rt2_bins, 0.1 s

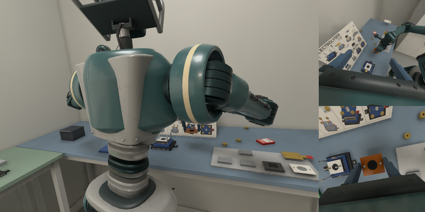R 430 -1 117, 33 9 -94, 25 -97 0, 63. L 330 230 428, 48 -67 -56, -85 -51 -12, 110. Base. Camera -317 -357 419, 79 58 -20, 58 -81 -8

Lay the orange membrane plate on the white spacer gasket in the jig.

0 125 146 129 128 128 128 120 128 128 128 128 128 128 0 128 128 128
